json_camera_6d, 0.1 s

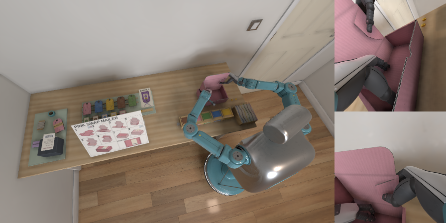R 424 -243 1233, -78 28 56, -11 -94 33, 3, tips 16 31 123, 26 47 124, 5 50 124. L 325 -115 1307, -2 39 92, -47 81 -35, 96, tips 16 11 123, 21 -106 124, 4 -106 125. Base. Camera 1151, 2 -41 -91
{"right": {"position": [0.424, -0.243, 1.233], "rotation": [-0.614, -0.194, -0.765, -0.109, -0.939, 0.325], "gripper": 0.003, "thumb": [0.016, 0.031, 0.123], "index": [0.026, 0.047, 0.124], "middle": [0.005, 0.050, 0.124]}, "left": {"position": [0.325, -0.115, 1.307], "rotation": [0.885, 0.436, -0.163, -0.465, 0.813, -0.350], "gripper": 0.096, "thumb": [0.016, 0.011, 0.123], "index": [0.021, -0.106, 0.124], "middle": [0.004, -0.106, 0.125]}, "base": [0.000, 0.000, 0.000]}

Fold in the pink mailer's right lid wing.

{"right": {"position": [0.423, -0.243, 1.234], "rotation": [-0.613, -0.193, -0.766, -0.110, -0.939, 0.325], "gripper": 0.000, "thumb": [0.017, 0.055, 0.114], "index": [0.020, 0.034, 0.117], "middle": [0.004, 0.045, 0.121]}, "left": {"position": [0.324, -0.106, 1.319], "rotation": [0.885, 0.433, -0.172, -0.465, 0.796, -0.387], "gripper": 0.087, "thumb": [0.016, 0.006, 0.124], "index": [0.021, -0.106, 0.124], "middle": [0.004, -0.097, 0.127]}, "base": [0.000, 0.000, 0.000]}
